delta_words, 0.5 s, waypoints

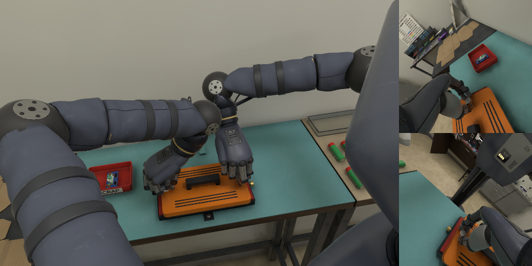R 64 557 485, 0 100 0, 28 0 -96, 11, tips 15 33 125, 24 58 126, 7 60 126, -10 40 66, -21 39 60. L -120 557 457, 0 100 0, 97 0 26, 12, tips 15 -32 125, 24 -59 126, 6 -59 126, -10 -40 66, -22 -39 59. Base. Camera 608, -4 65 76, 100 6 0

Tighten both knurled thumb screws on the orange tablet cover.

R down 1 cw 51 close 11t503521492i497489495m498489494r500500495l501500495 L down 1 cw 51 close 12t502480492i498511496m499510495r500500498l501500498 B500500500
